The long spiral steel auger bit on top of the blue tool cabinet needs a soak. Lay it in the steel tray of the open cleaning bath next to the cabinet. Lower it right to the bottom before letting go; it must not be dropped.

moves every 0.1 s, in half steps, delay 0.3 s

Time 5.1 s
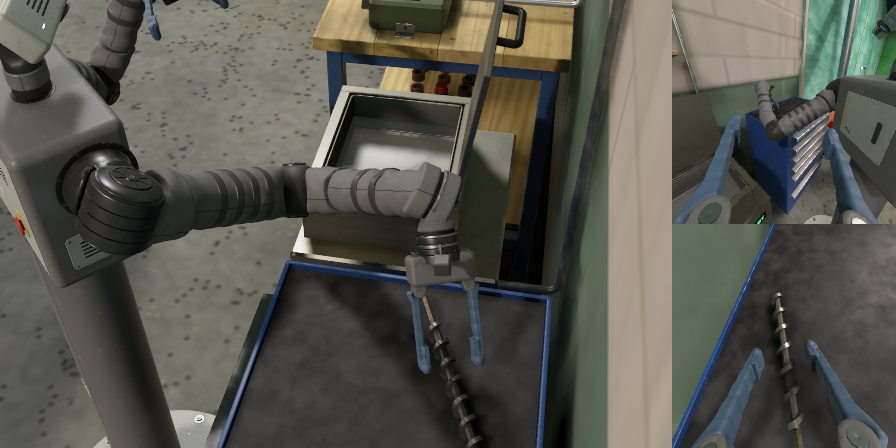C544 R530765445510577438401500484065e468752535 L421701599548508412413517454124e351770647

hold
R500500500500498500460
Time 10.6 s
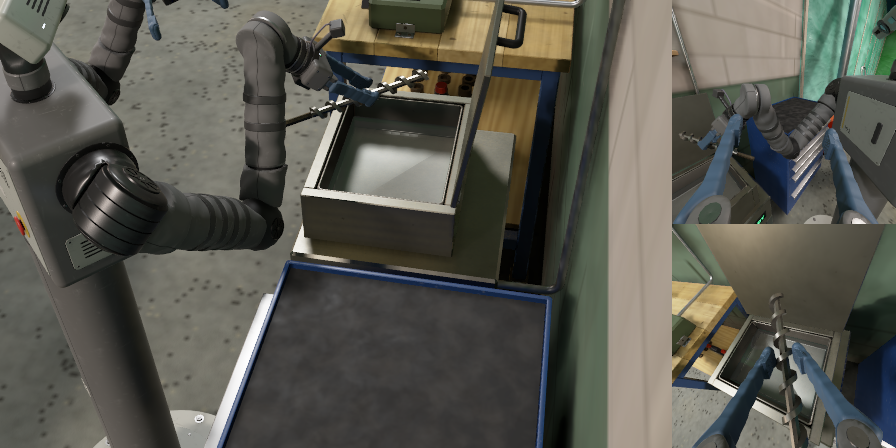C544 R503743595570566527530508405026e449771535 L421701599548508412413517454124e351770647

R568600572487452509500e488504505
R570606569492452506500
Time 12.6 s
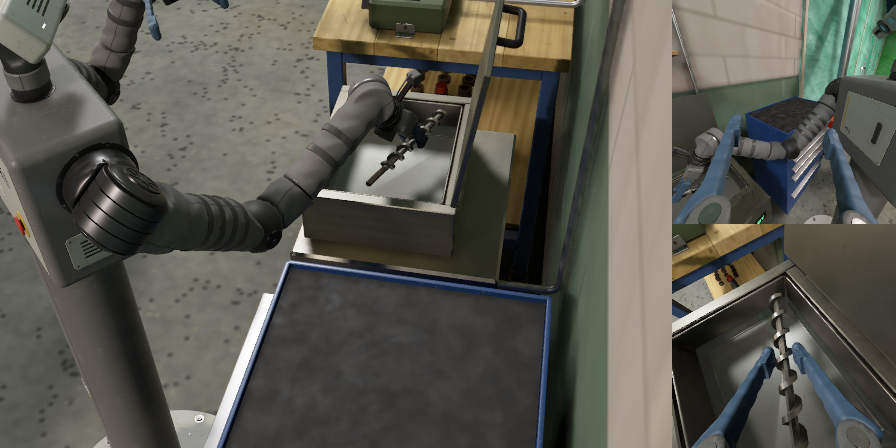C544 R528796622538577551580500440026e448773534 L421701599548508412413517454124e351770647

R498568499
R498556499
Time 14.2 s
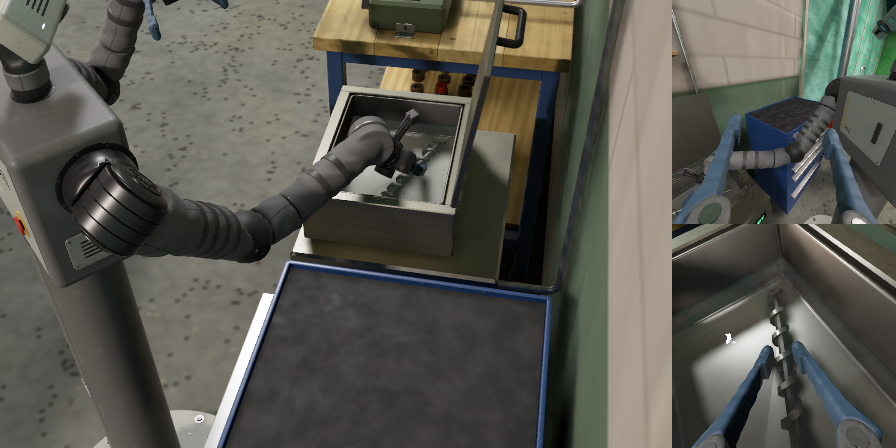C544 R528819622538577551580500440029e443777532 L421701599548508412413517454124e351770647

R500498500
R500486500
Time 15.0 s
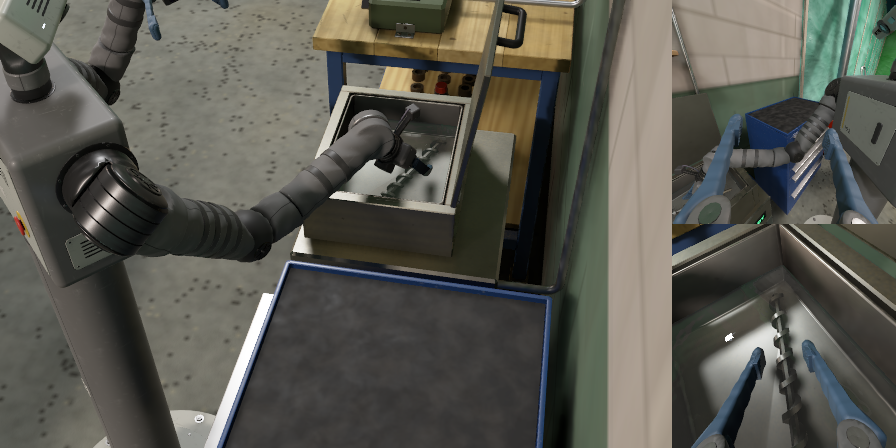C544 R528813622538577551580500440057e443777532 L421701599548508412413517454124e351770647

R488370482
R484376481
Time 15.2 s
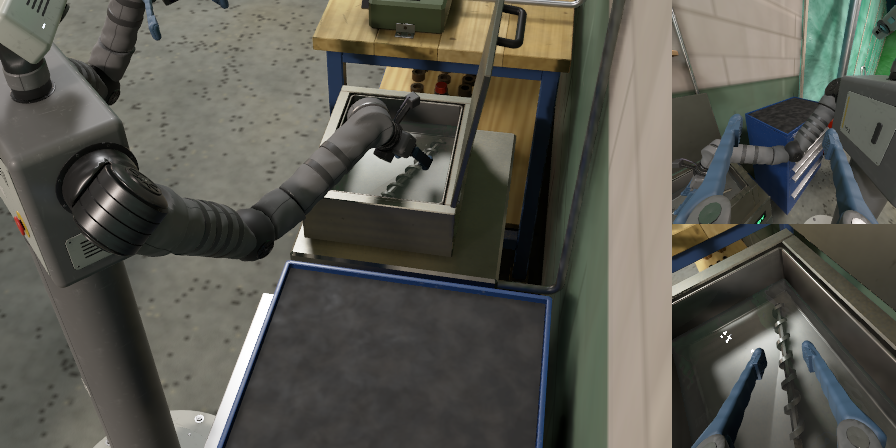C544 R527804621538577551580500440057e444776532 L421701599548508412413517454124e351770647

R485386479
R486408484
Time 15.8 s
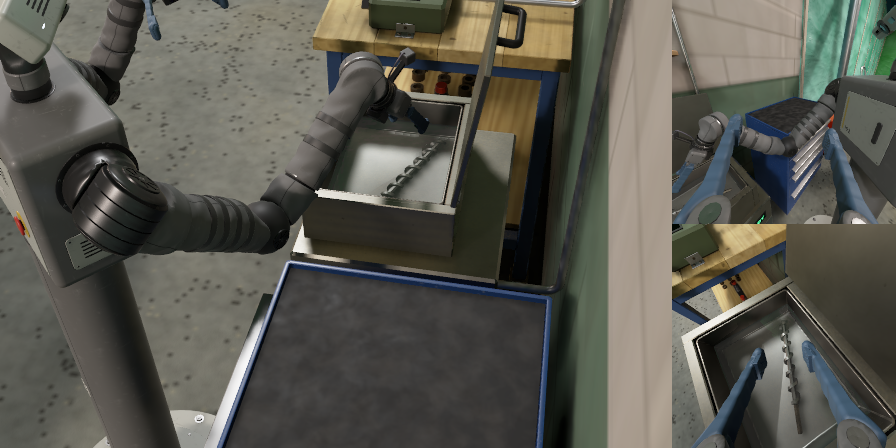C544 R524776617538577551580500440057e451772532 L421701599548508412413517454124e351770647

hold
hold
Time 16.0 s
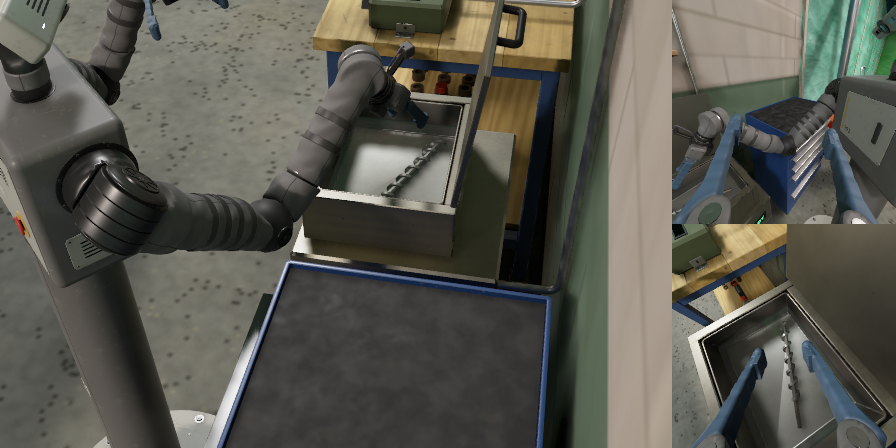C544 R523773617538577551580500440057e453771532 L421701599548508412413517454124e351770647

hold
hold
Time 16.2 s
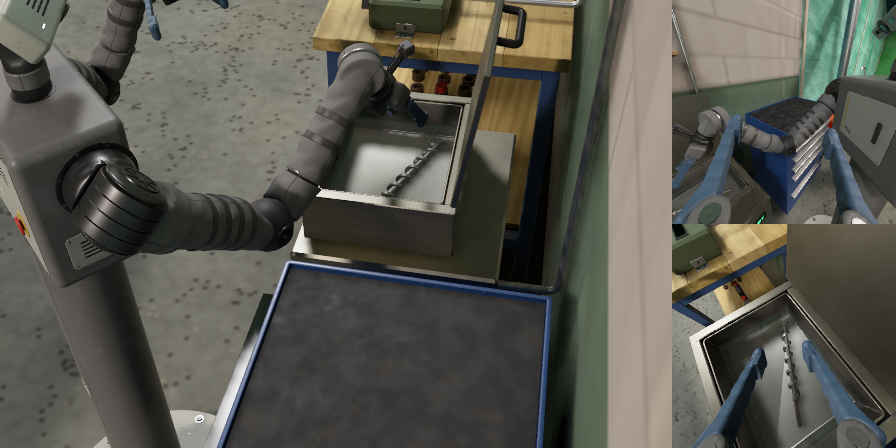C544 R523773617538577551580500440057e453770532 L421701599548508412413517454124e351770647

hold
hold
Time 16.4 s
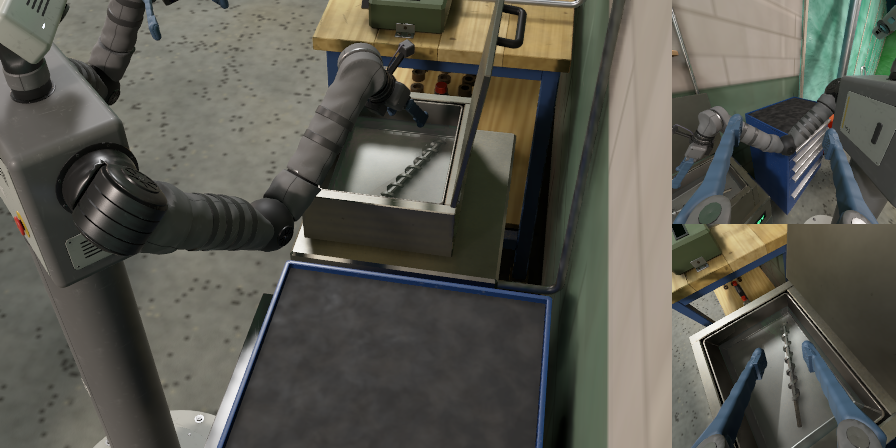C544 R523773617538577551580500440057e453770532 L421701599548508412413517454124e351770647

hold
hold
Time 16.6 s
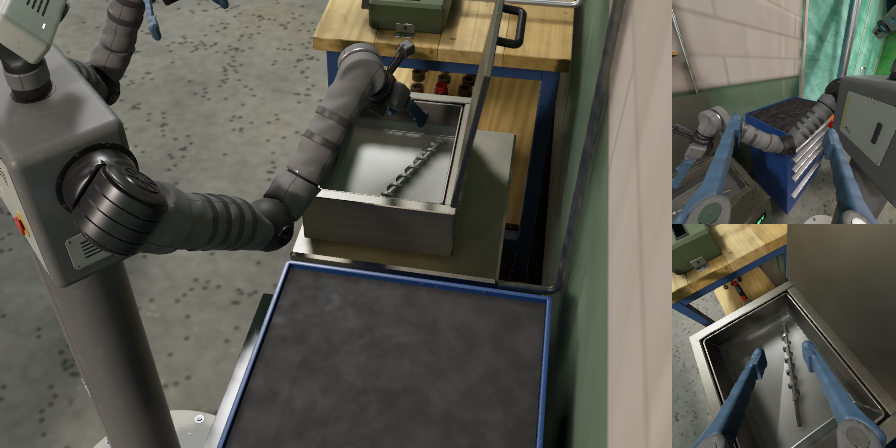C544 R523773617538577551580500440057e453770532 L421701599548508412413517454124e351770647

hold
hold
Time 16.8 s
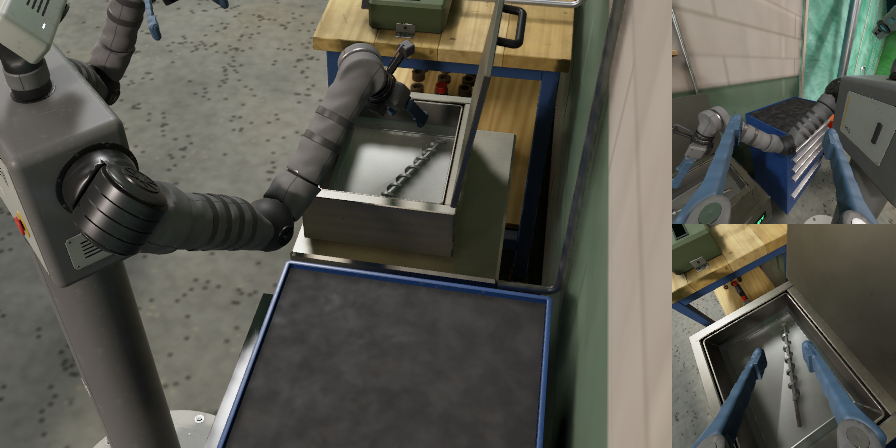C544 R523773617538577551580500440057e453770532 L421701599548508412413517454124e351770647

hold
hold
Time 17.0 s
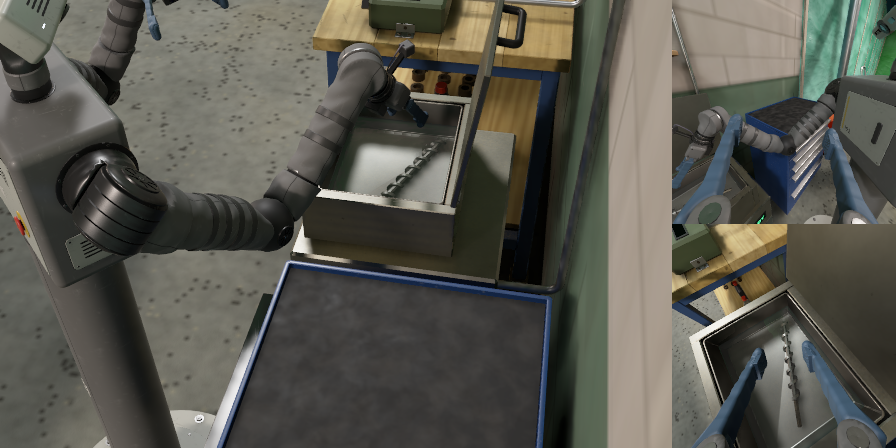C544 R523773617538577551580500440057e453770532 L421701599548508412413517454124e351770647

hold
hold
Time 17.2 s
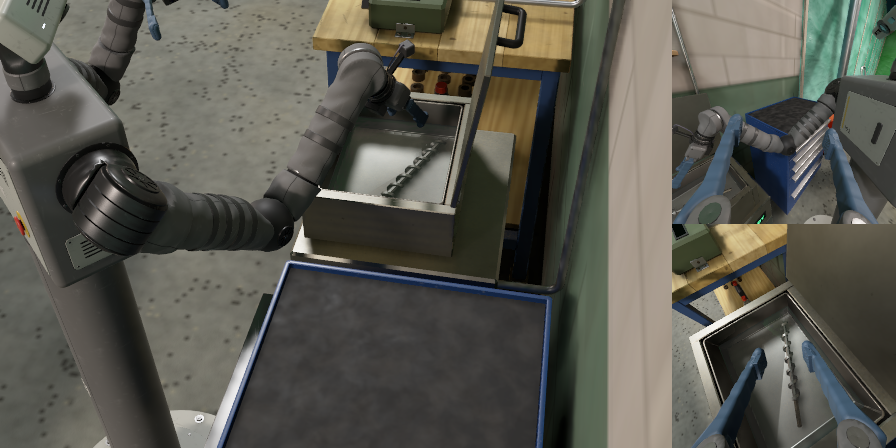C544 R523773617538577551580500440057e453770532 L421701599548508412413517454124e351770647

hold
hold
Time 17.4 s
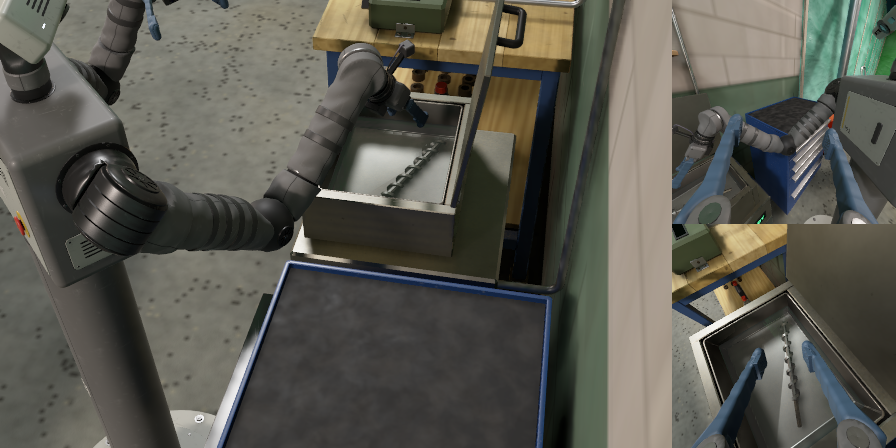C544 R523773617538577551580500440057e453770532 L421701599548508412413517454124e351770647

hold
hold
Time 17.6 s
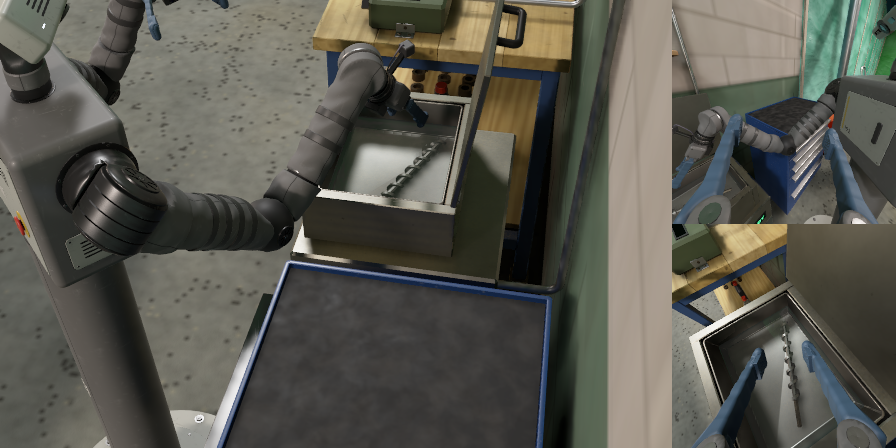C544 R523773617538577551580500440057e453770532 L421701599548508412413517454124e351770647

hold
hold
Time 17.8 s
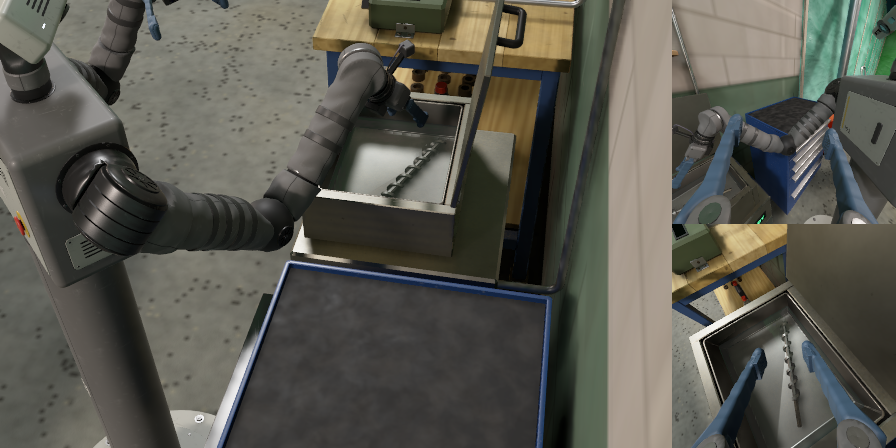C544 R523773617538577551580500440057e453770532 L421701599548508412413517454124e351770647

done
